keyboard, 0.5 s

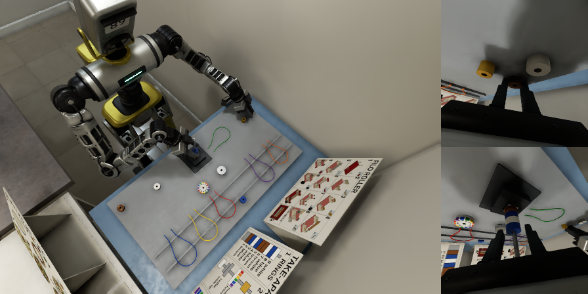R -52 880 412, 61 79 1, -1 0 100, 42. L 220 955 669, 60 78 -15, 24 0 97, 25. Base. Camera 984, 6 90 44, 100 -6 0

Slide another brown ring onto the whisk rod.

R> a42 r15 s4 e1 L> a13 r44 s11 e5 x25
